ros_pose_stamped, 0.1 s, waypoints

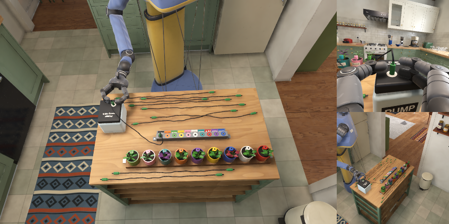R 449 -692 1050, 76 -65 3, -65 -76 2, 25, tips 0 -24 158, 15 23 160, -15 24 160. Base. Camera 1196 -735 2071, -45 23 -87, 52 85 -4
pose: {position: {x: 0.4487, y: -0.6917, z: 1.0503}, orientation: {x: 0.657, y: -0.235, z: 0.670, w: 0.253}}
gripper: {position: 0.0249}
thumb: {thumb_x: 0.0000, thumb_y: -0.0239, thumb_z: 0.1585}
index: {index_x: 0.0152, index_y: 0.0228, index_z: 0.1597}
middle: {middle_x: -0.0152, middle_y: 0.0241, middle_z: 0.1595}
base: {forward: 0.0000, left: 0.0000, turn_left: 0.000}

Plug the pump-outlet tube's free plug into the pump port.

pose: {position: {x: 0.4449, y: -0.6901, z: 1.0521}, orientation: {x: 0.658, y: -0.239, z: 0.669, w: 0.250}}
gripper: {position: 0.0252}
thumb: {thumb_x: 0.0000, thumb_y: -0.0234, thumb_z: 0.1586}
index: {index_x: 0.0152, index_y: 0.0220, index_z: 0.1598}
middle: {middle_x: -0.0152, middle_y: 0.0238, middle_z: 0.1606}
base: {forward: 0.0000, left: 0.0000, turn_left: -0.001}
